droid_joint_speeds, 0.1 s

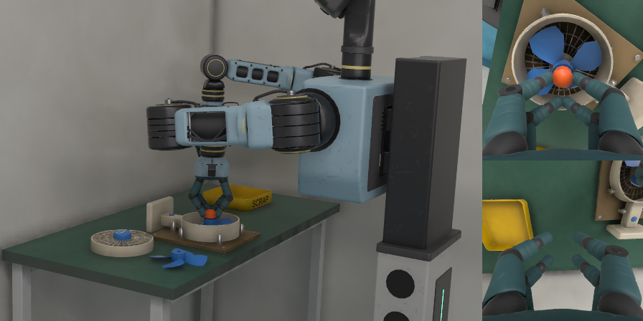R joints 94 43 -86 84 92 -97 -49, 539 -230 176, 0 0 -100, 0 100 0, 26, tips 19 -21 131, 19 21 131, -19 21 131, -19 -21 131. L joints 83 5 -92 85 83 -87 -69, 428 -61 66, 0 0 -100, 85 52 0, 19, tips 19 17 130, 19 -17 130, -19 -6 126, -19 5 126. Torso joints 652. Base. Camera -572 1534 532, 49 -85 -18, -86 -51 4

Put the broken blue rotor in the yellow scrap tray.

[0.00, 0.00, 0.00, 0.00, 0.00, 0.00, 0.00, 0.77, 0.000, 0.000, 0.000, 0.000, 0.000, 0.000, 0.000, 0.000, 0.000, 0.000, 0.000, 0.000, -0.09, 0.12, 0.12, 0.09, -0.10, -0.08, 1.95, 0.97, 0.000, 0.010, 0.010, 0.000, -0.011, 0.010, 0.000, -0.011, 0.012, 0.000, 0.010, 0.010, 0.000, 0.000, 0.000, 0.00]
